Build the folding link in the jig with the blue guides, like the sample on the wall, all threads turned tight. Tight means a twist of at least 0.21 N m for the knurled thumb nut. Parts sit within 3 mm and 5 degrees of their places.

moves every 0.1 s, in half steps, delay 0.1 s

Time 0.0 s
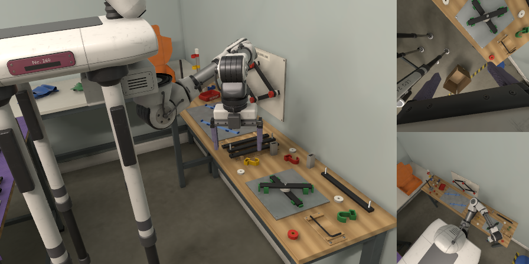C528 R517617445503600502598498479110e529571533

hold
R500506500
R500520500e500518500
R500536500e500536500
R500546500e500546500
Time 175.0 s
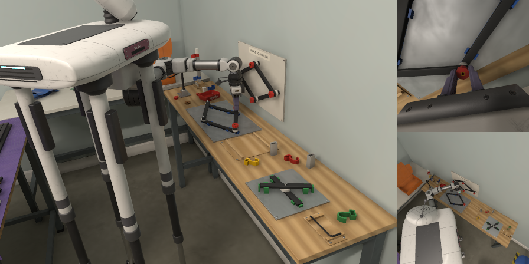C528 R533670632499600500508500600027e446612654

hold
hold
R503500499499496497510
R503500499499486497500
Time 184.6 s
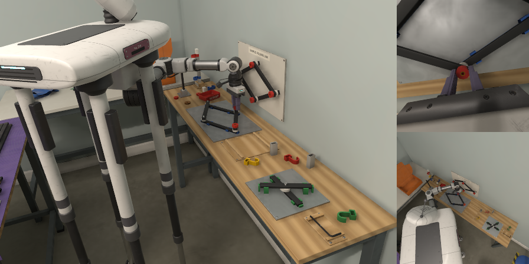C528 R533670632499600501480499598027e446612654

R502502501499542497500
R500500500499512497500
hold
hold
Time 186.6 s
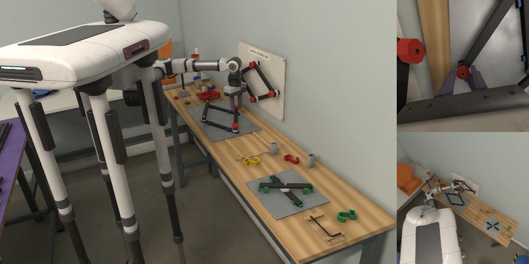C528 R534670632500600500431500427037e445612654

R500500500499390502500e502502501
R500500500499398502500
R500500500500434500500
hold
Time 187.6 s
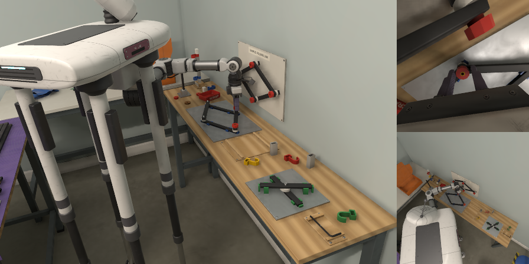C528 R534670632500600501504501400037e445612654

hold
R500500500
hold
hold
R500500500498524499500
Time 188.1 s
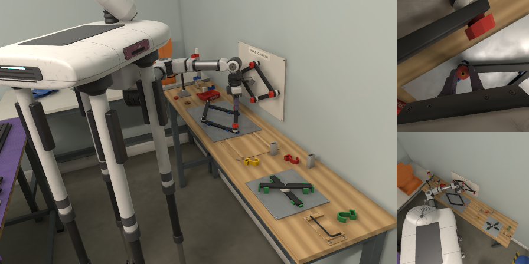C528 R534670632500600501504501400027e445612654

R500500500500568500500
R500500500501600498500
R500500500501610498500
R500500500501612498500
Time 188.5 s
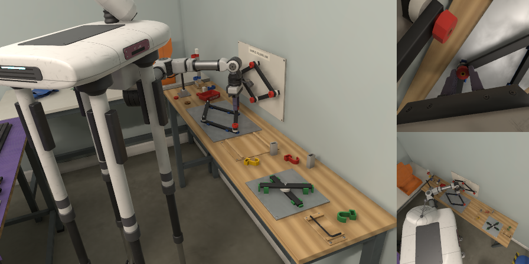C528 R534670632500600500445500417027e445612654

R500500500501612498500
R500500500501610498500
R502500501501610498500
R502502501501612498500e502506501
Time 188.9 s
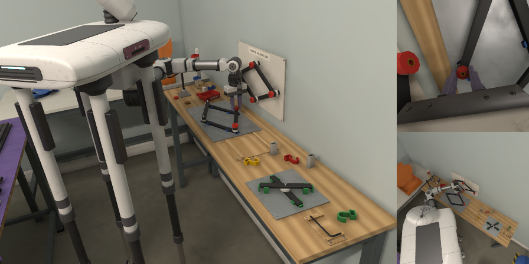C528 R533670632500600500401499483027e445612654

R502502501502612496500
R502502501502612496500
R502502501502612496500
R502502501502612496500
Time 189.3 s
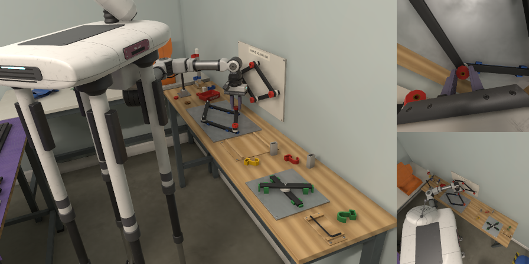C528 R533670632499600500421499561027e446612654

R502502501500612496500
R502502501500612496500
R503502499500612496500
R503502499500588496500
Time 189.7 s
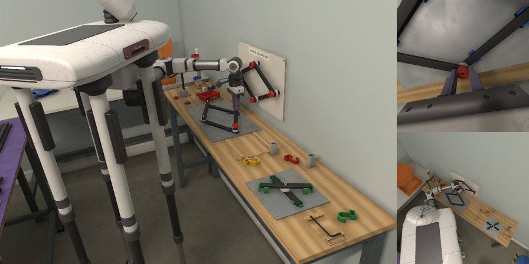C528 R533670632499600500490500600027e446612654

R503502499499544497500
hold
hold
R503502499500498500510
R503500499500488500500
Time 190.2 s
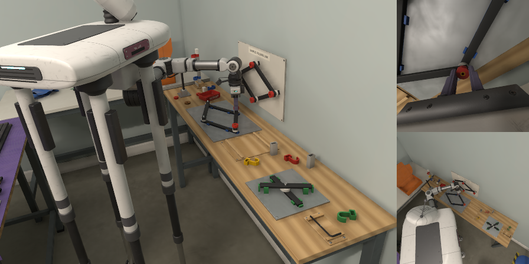C528 R533670632500600500509500600027e445612654

R503500499498454499500e499508502
R503500499498416499500
R503500499497396501500
R500500500499394502500
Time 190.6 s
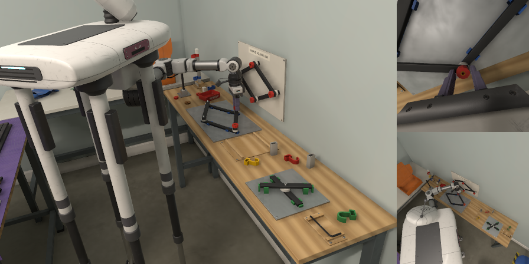C528 R534670632500600500468500595037e445612654

R498500499499394502500e499504502
R500500500499396502500
R500500500497396501500
R500500500498402499500
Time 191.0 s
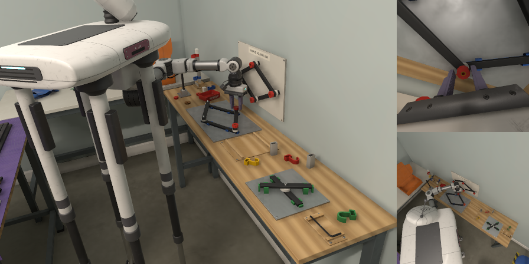C528 R534670632500600500411500545037e445612654

R500500500500438500500
R500500500500476500500
hold
hold
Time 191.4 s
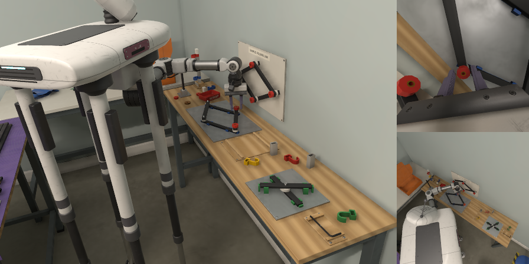C528 R534670632500600500400500509037e445612654

R499500502500502500463
hold
hold
hold
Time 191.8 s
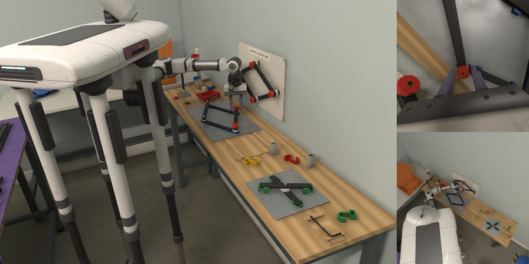C528 R534670632500600500400500510029e445612654

hold
hold
R501500498500504500500
R501500498500532500500
R501502498500558500500
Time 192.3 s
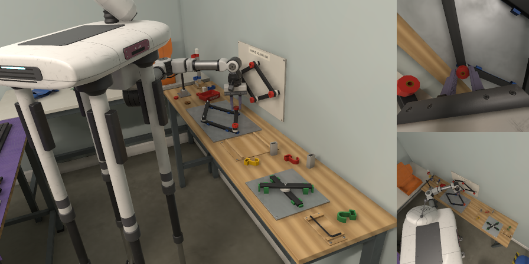C528 R534670632500600500402500518028e445612654

R500502500500546500500
hold
hold
hold
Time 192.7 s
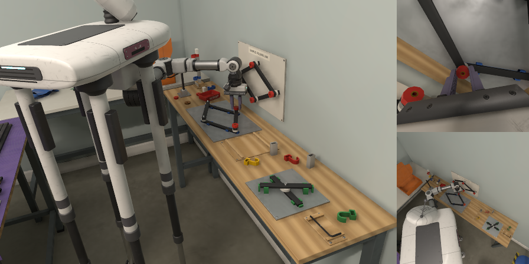C528 R534670632500600500407500536028e445612654

R501502498501534498500
R501502498501566498500
R500502500501580498500
R502500501501574498500
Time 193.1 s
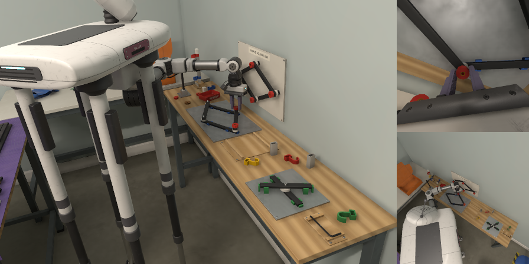C528 R533670632500600500426500567030e445612654

R502500501501548498500
hold
R501500498
hold
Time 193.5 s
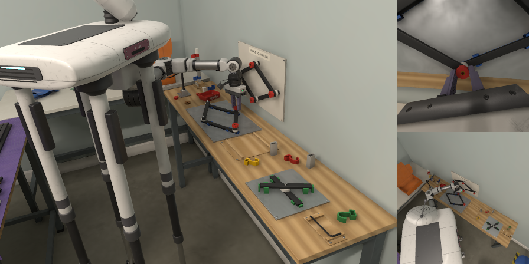C528 R534670632500600500441500581028e445612654

R501500498500500500515
hold
hold
hold
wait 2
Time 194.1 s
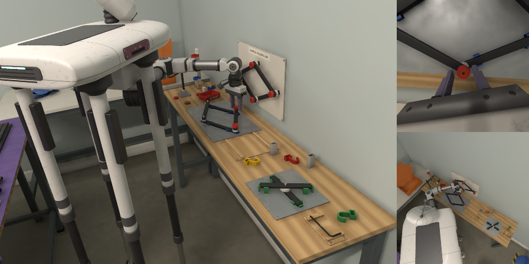C528 R534670632500600500441500581043e445612654

R497498501
R493480505500494500500e495500502
R485460513500486500500e483488503
R466454530500466500500
R445458549499444502500
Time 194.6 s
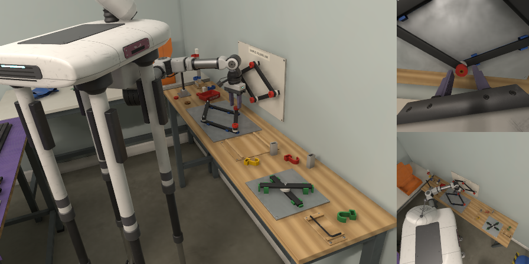C528 R531665634500600500435500576043e441609655

R432472563497426501500
R422492569500416500500
R420500570500414500500
R420500570499414502500
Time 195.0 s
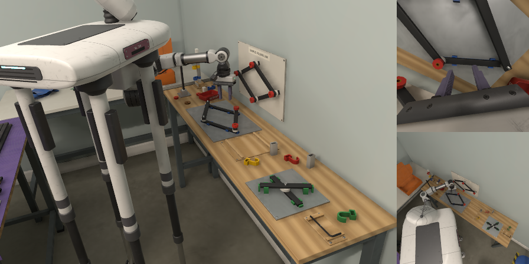C528 R516661647500600500405500530043e423607656

R422500571497412501500
R422502571499412502500e422504491
R421502573500414500500
R422500571500414500500
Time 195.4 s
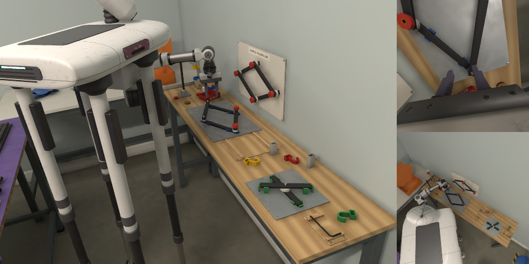C528 R500661662500600500406500467043e407607655

R420500570499412502500
R422500571499412502500
R421500573500414500500
R421500573500414500500
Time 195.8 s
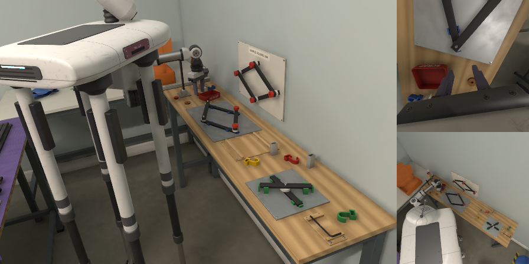C528 R483661678500600500445500416043e394606651

R422500571498414499500
R422504569498416499500
R422514569500426500500
R426526566499438502500e473516487
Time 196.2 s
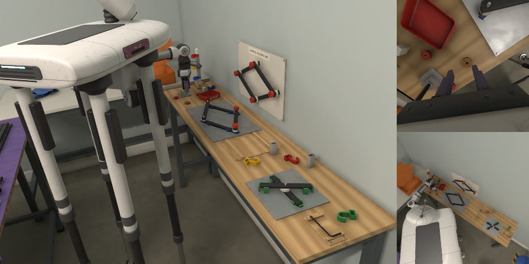C528 R466661693501600500504500400043e385606647

R435536557500456500500e483524494
R449540546500474500500
R464534534502486501500
R479526521502494501500
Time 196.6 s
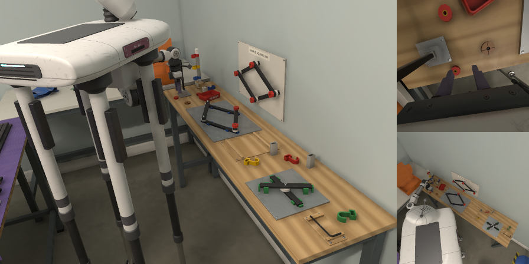C528 R453669704500600499533499406043e382611646

R490512511502498501500
hold
R500500500500500500500
hold
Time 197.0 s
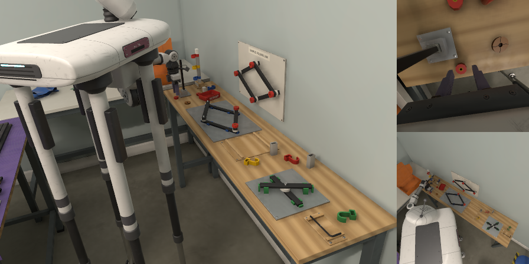C528 R451671706500600500535500406043e382611646

R500500500
R500504500500508500500
R497508501500516500500
R496512505500524500500
R494516504500528500500
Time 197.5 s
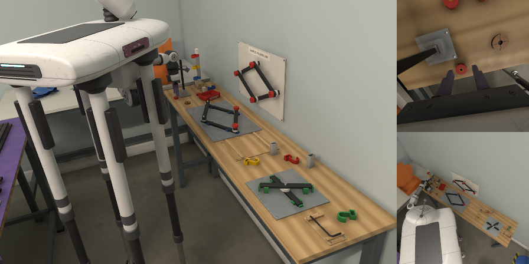C528 R450673707500600500525500403043e382612646

R496520505500528500500
R496522505502522501500
R496524503502514501500
R498522499500508500500
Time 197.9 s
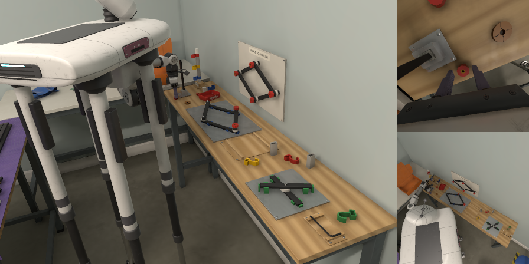C528 R449677707500600500508500400043e382614646

R500514500
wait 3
R500500500500500500460
R500500500500500500460
R500500500500500500460
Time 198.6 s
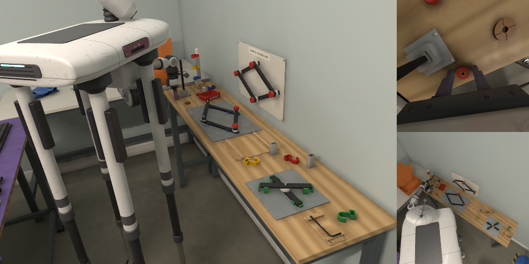C528 R449679707500600500507500400043e382615646

hold
R500500500500500500468
hold
R502490496500498500500
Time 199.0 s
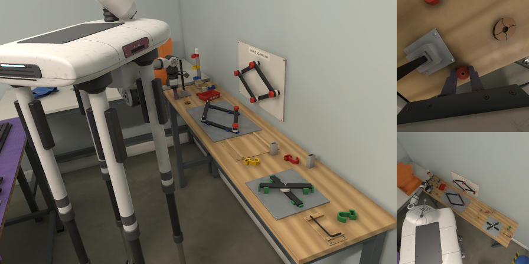C528 R449679707500600500507500400027e382615646

R505470489500494500500
R513448473500486500500
R523436453500472500500
R531448431498456499500
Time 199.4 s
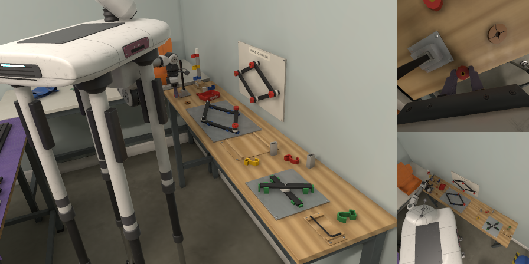C528 R451671704500600500515500401027e380610645

R540472413498442499500
R546492404497434501500
R547500403497430501500e498502499
R547502403497430501500
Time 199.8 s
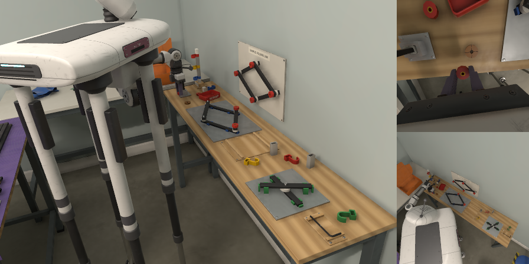C528 R460666685500600501555501416027e379608644

R547502403498430499500
R548502401498430499500
R546500400498428499500
R545500402497428501500
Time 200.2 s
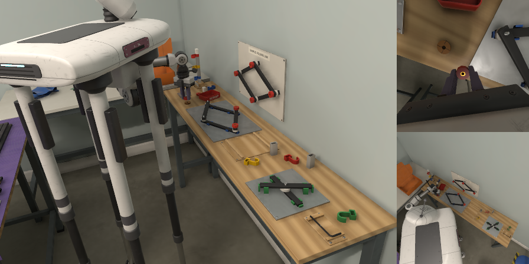C528 R470666664500600501589500454027e381606645

R547500403497430501500
R549502404498430499500e543498521
R547502403498428499500e551504522
R548500401498428499500
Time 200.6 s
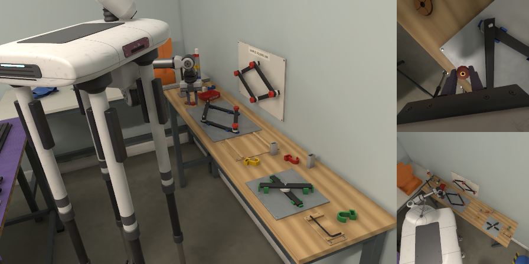C528 R480666643500600501600500505027e391605650

R548500401498428499500
R544500408497432501500
R539500419497440501500
R532500433498452499500
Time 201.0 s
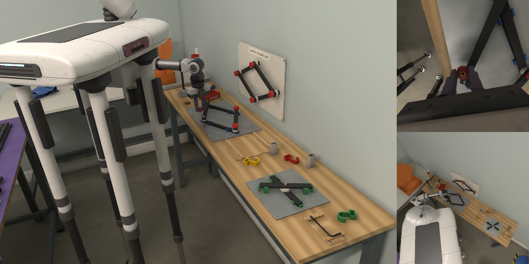C528 R489666623500600500585500552027e406603654

R521500452500466500500
R511500472500480500500
R505500489498490499500
hold
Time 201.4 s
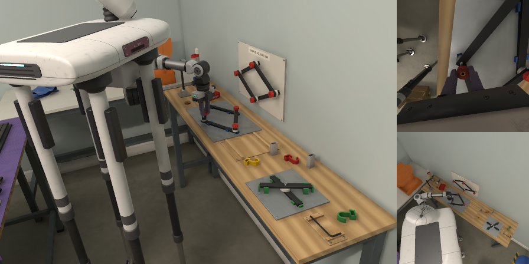C528 R493666614500600500572500569027e413602655

hold
hold
R491504509
R483506516502502501500
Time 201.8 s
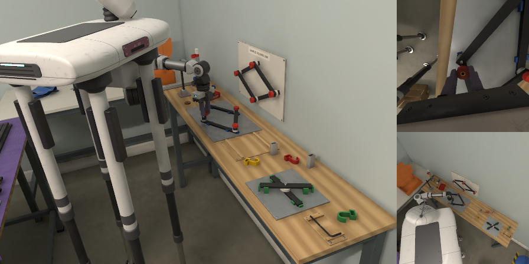C528 R493666614500600500571500570027e411602655

R486508515
R494508508
R498508504
R499508502
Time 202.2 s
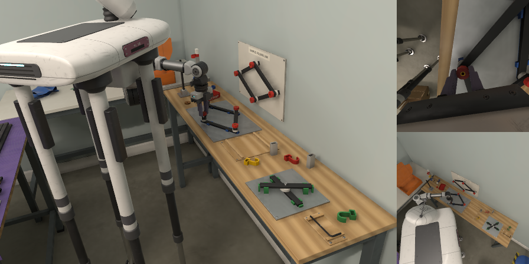C528 R491668617500600500572500569027e409603655

R500510500
R500510500
hold
hold
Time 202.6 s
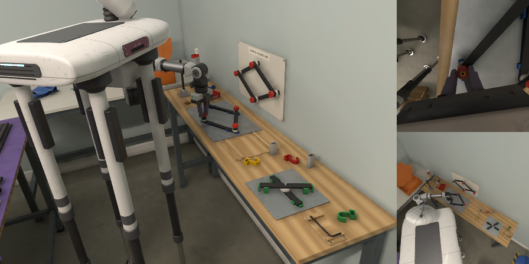C528 R491669617500600501572500569027e409603655

R500504500500550500500e497512501
R500504500500598500500
R500504500500620500500
R500504500500622500500
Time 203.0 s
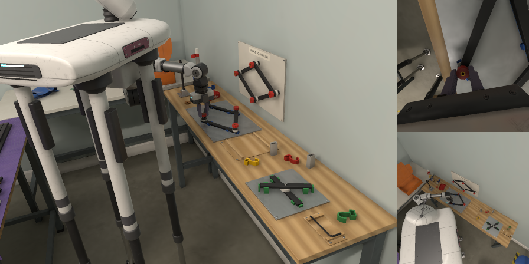C528 R491669617500600500598500520027e409605655

R500504500500622500500
R500504500501622498500
R500504500501622498500
R500504500501622498500
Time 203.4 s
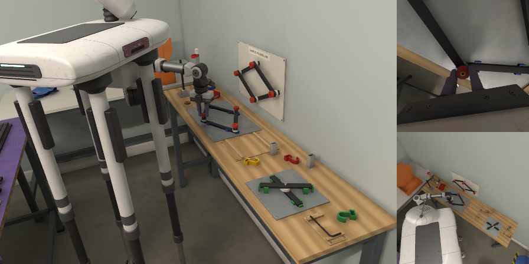C528 R491669617500600500578500437027e409605655

R500504500501622498500e496510500
R500504500501622498500
R500504500501622498500
R500504500501622498500
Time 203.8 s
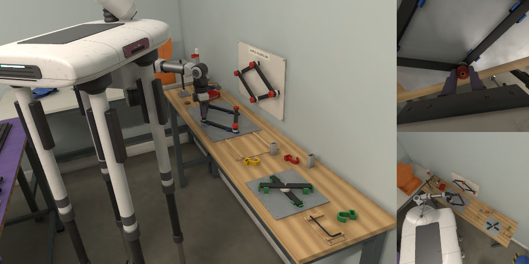C528 R491669617500600500500500400027e408606655

R500504500501622498500
R500504500501622498500
R500504500501622498500
R499504502503622499500e503510499
